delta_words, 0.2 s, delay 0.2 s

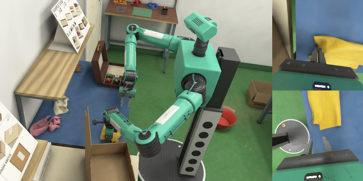R 72 1161 1341, -5 96 -28, -100 -4 6, 36. L -10 1214 1082, 0 100 5, 6 -5 100, 4. Base. Camera 2007, 8 61 79, 99 -13 0

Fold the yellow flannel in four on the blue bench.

R right 2 down 17 near 56 tipnear 3 tipright 1 close 1 L down 3 near 2 tipaway 0 open 1 B500500500
